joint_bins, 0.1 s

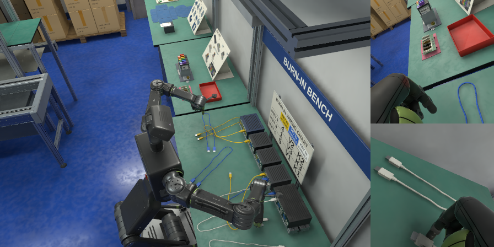R joints 98 53 -123 99 -96 100 -7, 398 -393 34, 1 -2 -100, -61 -80 1, 3, tips 15 34 124, 16 60 125, 7 44 64, -10 41 57, -21 40 52. L joints 113 66 -114 118 -115 106 -40, 430 401 172, 17 1 -99, 0 -100 -1, 11, tips 15 -28 125, 15 -66 125, 6 -43 74, -10 -40 66, -21 -39 60. Torso joints 388. Base. Camera -103 -942 1498, 21 68 -70, 93 -36 -8

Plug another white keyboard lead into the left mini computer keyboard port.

135 130 131 131 131 135 127 0 128 128 128 128 128 128 128 128 128 128 128 128 128 128 128 128 128 128 128 128 128 128 30 128 128 128 128 128 128 128 128 128 128 128 128 128 128 128 128 128 128 128
